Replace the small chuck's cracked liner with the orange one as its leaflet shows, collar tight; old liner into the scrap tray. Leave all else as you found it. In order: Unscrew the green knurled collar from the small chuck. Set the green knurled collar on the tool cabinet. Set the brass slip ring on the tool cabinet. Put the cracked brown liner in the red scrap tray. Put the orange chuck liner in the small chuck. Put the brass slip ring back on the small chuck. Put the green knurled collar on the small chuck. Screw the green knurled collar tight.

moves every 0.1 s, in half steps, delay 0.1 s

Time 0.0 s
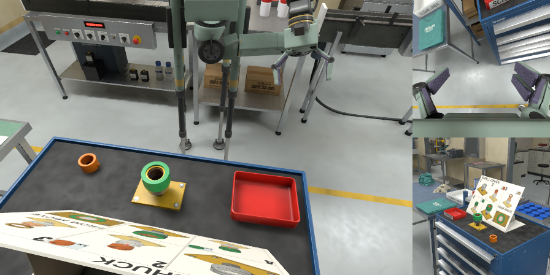C545 R569597400509577437409532526120e597611496

hold
B505499500
B518495500
B533491500
B543488500
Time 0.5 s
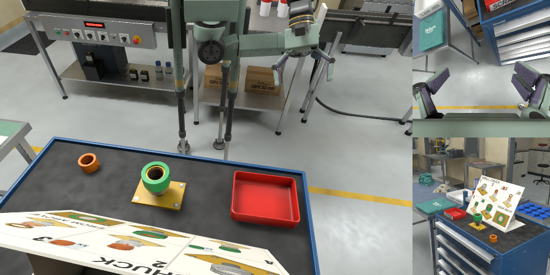C545 R568597393509577437409532526120e595611489

B545488500
B537490500
B523494500
hold
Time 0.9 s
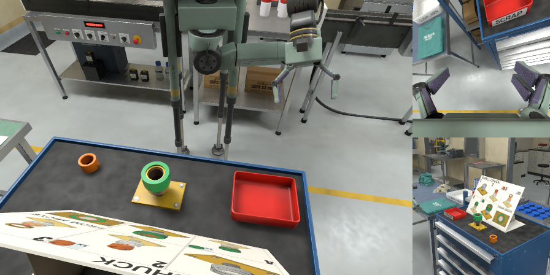C545 R565597377509577437409532527120e593611475

hold
hold
hold
hold
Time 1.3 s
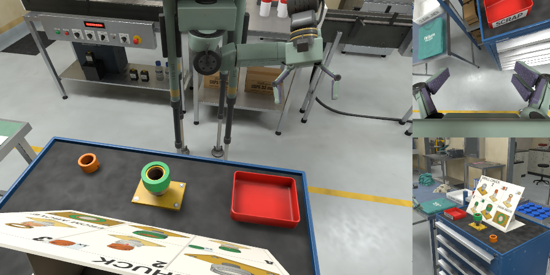C545 R565597378509577437409532526120e593611473

hold
hold
R474496484501508492468e498466504
R445492468503518480500e495440489
R414488451505528469500
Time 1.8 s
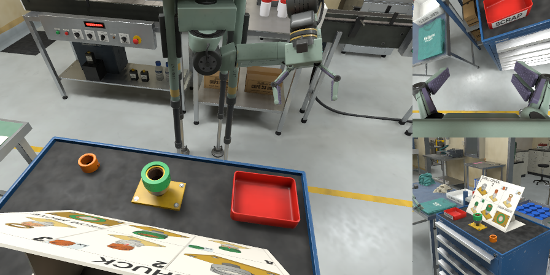C545 R562597375510577437412536530117e592605472

R395486442504536465500
R386486437505540462500
R386486437506542464500
R385490435504544468500
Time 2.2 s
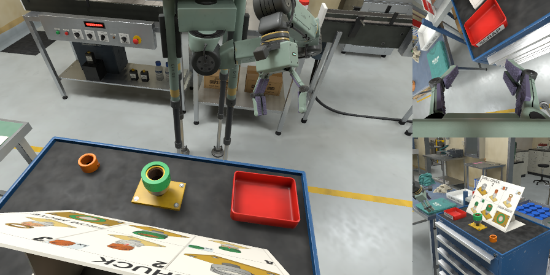C545 R544594365513577437430552549088e589594460

R385492435502546472500e457470395
R382496434503548476500e453484393
R381498433505550479500e447484398
R385502435516548481500e432472401
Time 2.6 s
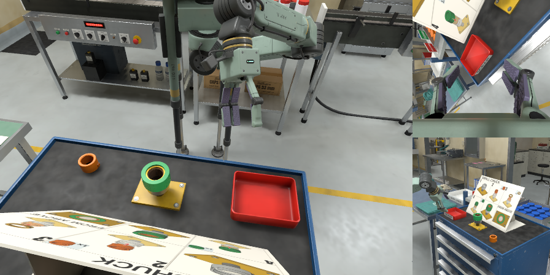C545 R516593350508577437466562571088e576584433

R390504439530544483500e411464396
R396508444544538486500e390464391
R406510451553532489500e373470394
R414508456557528491500e359478399
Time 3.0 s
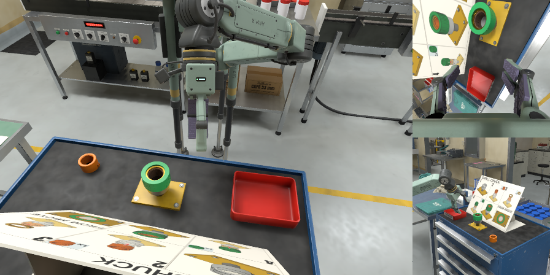C545 R496594339501588452494548588088e561578417

R422508460554526493500
R432506467546522496500
R444508474539518499500
R468508483522512499500e423498479
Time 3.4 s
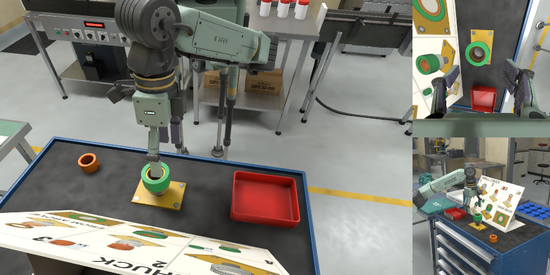C545 R478595330500600494516506599088e524575396

R488512494e478498496
R500512497
R502510499498498501500
R502506499
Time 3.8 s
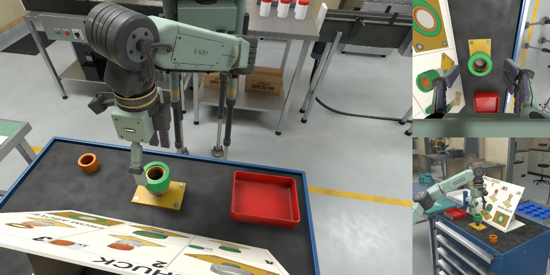C545 R475597328500600500519500598088e521576395

hold
hold
hold
R503522498500500500484
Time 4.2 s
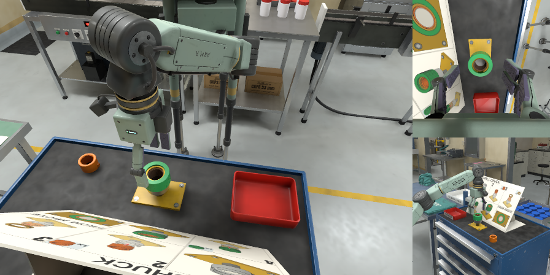C545 R475598328500600500519500598088e522576395

R505542497
R504550495
R500542497
R500524500
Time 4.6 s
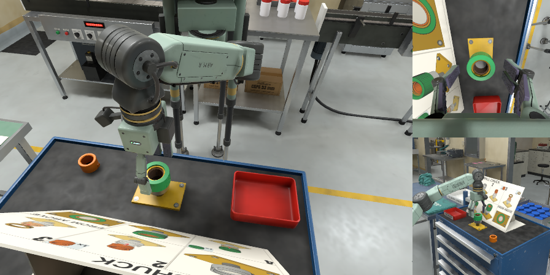C545 R476606327500600500519500598088e526580394

hold
hold
R500500500500500500474
hold
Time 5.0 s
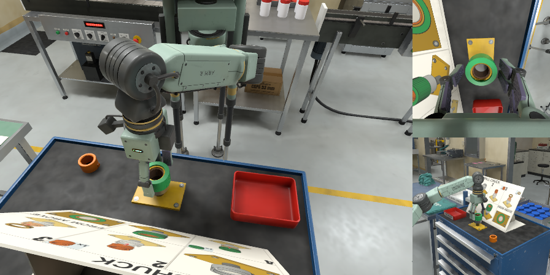C545 R476608328500600500519500598072e527580394

hold
hold
hold
hold
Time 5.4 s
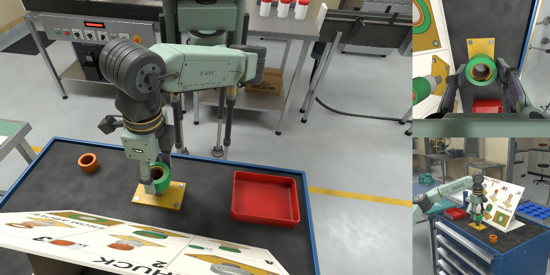C545 R476608328500600500519500598057e527580394

hold
hold
hold
hold
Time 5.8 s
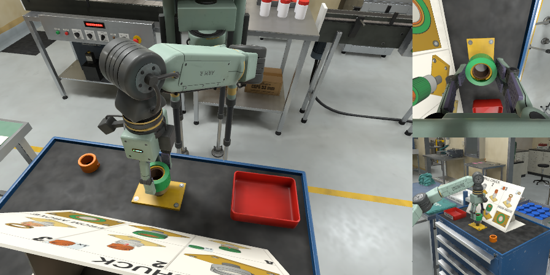C545 R476608328500600500519500598057e527580394

R500500500500452500500
R500500500500404500500
R500500500500382500500
R500500500500380500500
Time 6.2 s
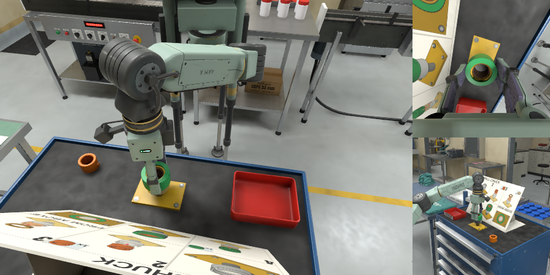C545 R476608328500600500467500594057e527579395

R500500500500378500500
R500500500500378500500
R500500500500382500500
R498500501500384500500
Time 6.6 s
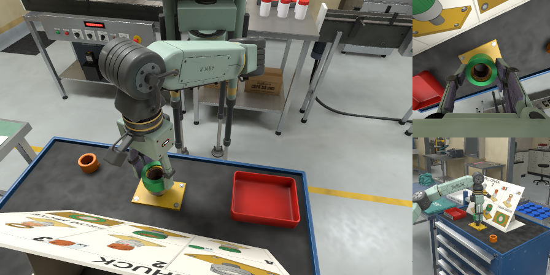C545 R476608327500600500411500545057e527577396

R498500501500382500500
R498500501500382500500
R498500501500380500500
R497500500500382500500
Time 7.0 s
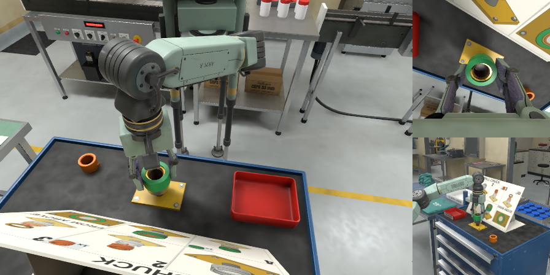C545 R476608327500600500407500463057e526574397

R497500500500380500500e498494504
R497500500500380500500
R497500500500382500500e500496503
R497500500500380500500e500506497
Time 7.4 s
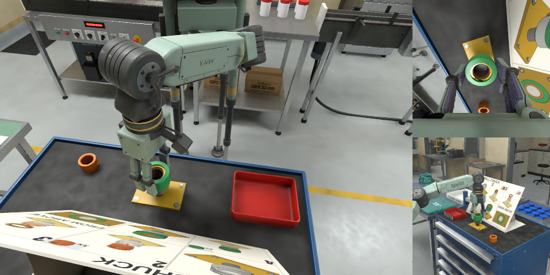C545 R476608328500600500478500403057e526571399

R499500498500380500500
R499500498500388500500
R499500498500422500500
R499500498500462500511
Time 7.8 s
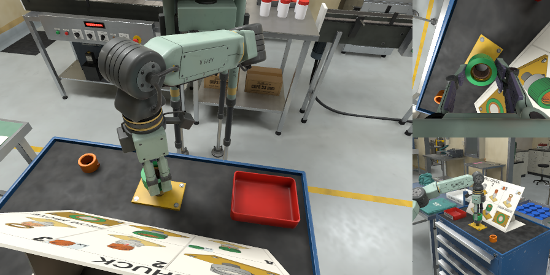C545 R476608328500600500550500413057e525570399

R498500497500488500500
R499500498
hold
R500500500500508500500
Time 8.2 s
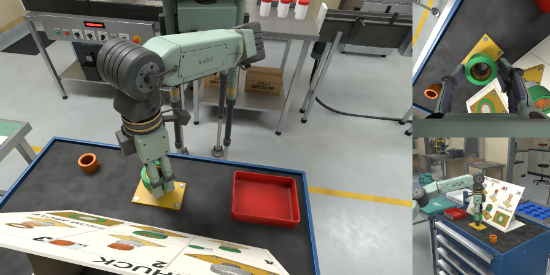C545 R476608327500600500554500416068e525570399

R500500500500548500500
R500500500500594500500
R500500500500618500500
R500500500500624500500
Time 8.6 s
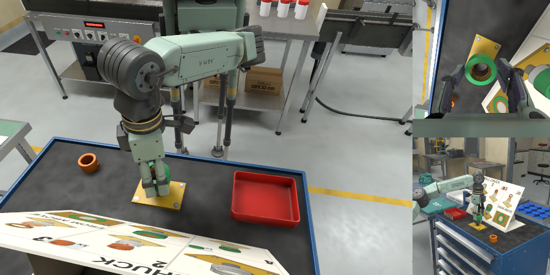C545 R476608327500600500502500400068e526572398

R500500500500624500500
R500500500500624500500
R500502500500624500500
R498500501500622500500
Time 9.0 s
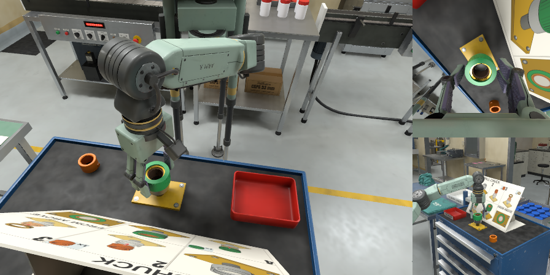C545 R476607327500600500431500428068e526575397

R500500500500624500500
R500500500500624500500
R500502500500624500500
R500502500500626500500
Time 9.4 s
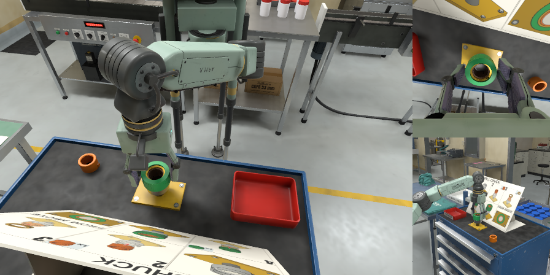C545 R476608327500600500400500508068e526578395

R500500500500626500500
R500500500500624500500
R500500500500622500500
R500500500500622500500
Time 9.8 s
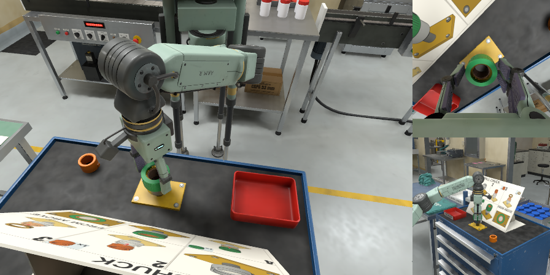C545 R476608327500600500454500589068e526581394

R500500500500624500500
R500500500500626500500
R500502500500624500500
R500500500500624500500
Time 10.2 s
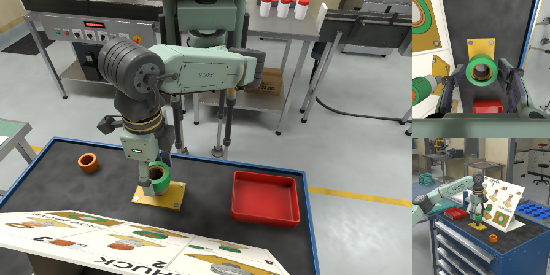C545 R476608327500600500540500592068e526583393

R500500500500624500500e500494503
R500500500500624500500
R501500502500626500500
R500500500500622500500
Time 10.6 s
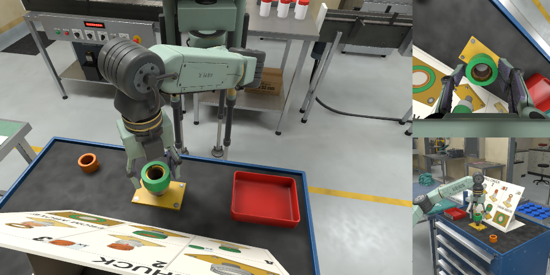C545 R476608327500600500597500525068e526583393

R500500500500622500500
R500500500500616500478
R500500500500574500500
R500500500500530500500
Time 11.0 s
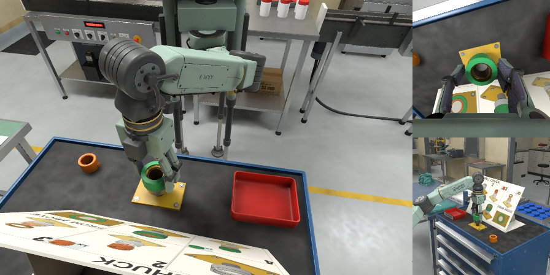C545 R476608327500600500590500456066e526584392

hold
hold
hold
hold
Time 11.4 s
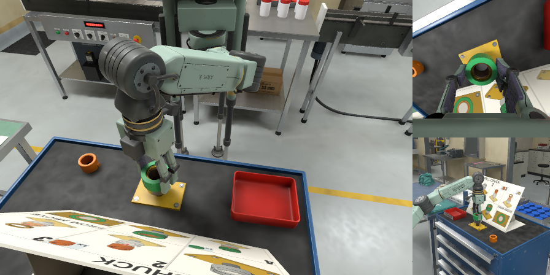C545 R476608327500600500587500450057e526584392

hold
hold
hold
R500500500500450500500
R500500500500400500500
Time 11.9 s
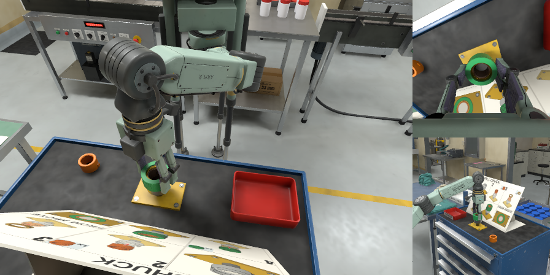C545 R476608327500600500587500451057e526584392

R500500500500380500500
R500500500500378500500
R500500500500378500500
R500500500500378500500
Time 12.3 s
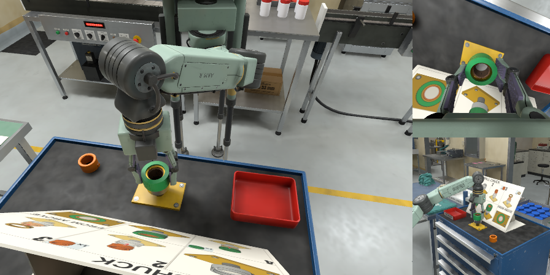C545 R476607327500600500596500526057e526583393

R500500500500378500500
R500500500500378500500
R498500501500378500500
R498500501500378500500
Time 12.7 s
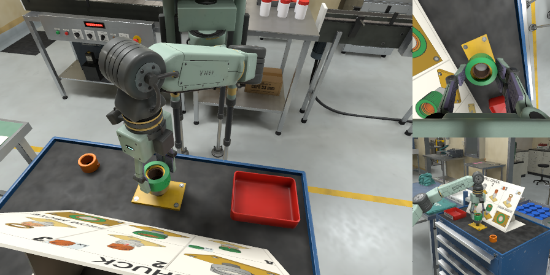C545 R476607327500600500541500591057e526580394

R498500501500376500500
R498500501500378500500
R498500501500378500500
R498500501500378500500
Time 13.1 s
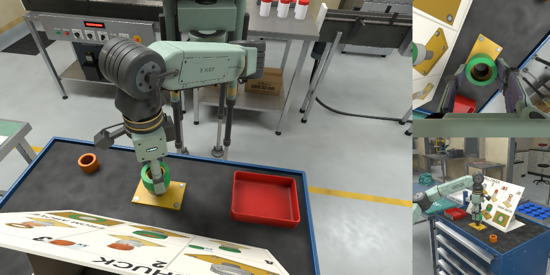C545 R476607328500600500455500589057e527578395

R497500500500378500500
R497500500500380500500
R497500500500376500500
R497500500500378500500
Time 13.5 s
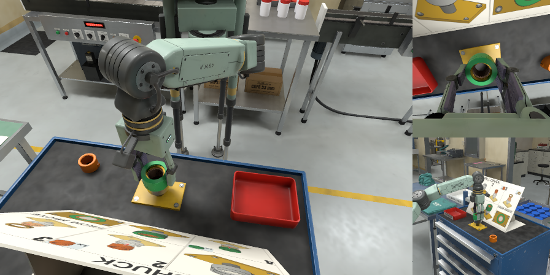C545 R476607328500600500403500522057e526575397

R497500500500378500500
R499500498500376500500
R499500498500376500500e500494503
R499500498500378500500e502504499
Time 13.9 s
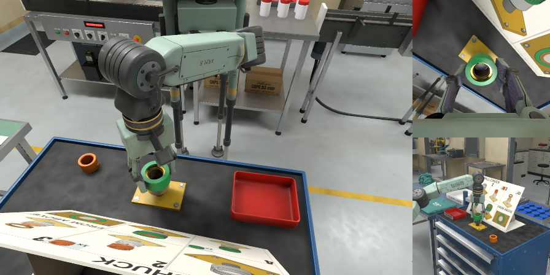C545 R476607328500600500421500439057e526571399

R499500498500378500500
R499500498500378500500e500506497
R499500498500380500500
R499500498500384500500
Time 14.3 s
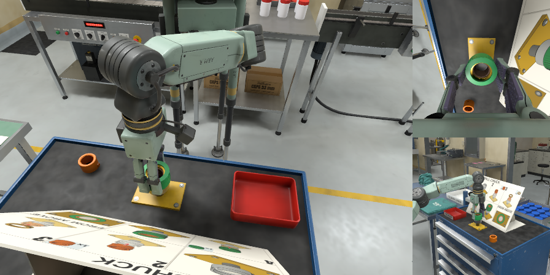C545 R476607328500600500508500400057e526572398

R499500498500420500500
R499500498500462500511
hold
hold
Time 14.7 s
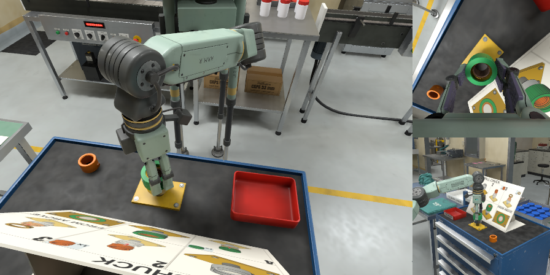C545 R476607327500600500554500416061e525570399

hold
R503500500500508500500
R500502500500548500500
R500500500500594500500
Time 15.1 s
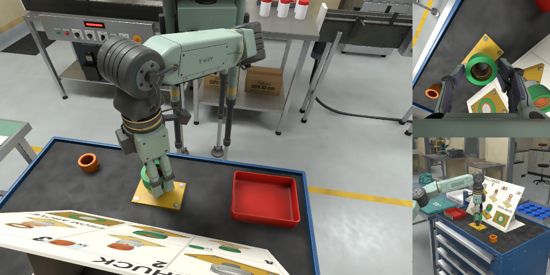C545 R476607327500600500549500413068e525571399

R500500500500620500500
R501500502500622500500
R500500500500626500500
R500500500499624498500
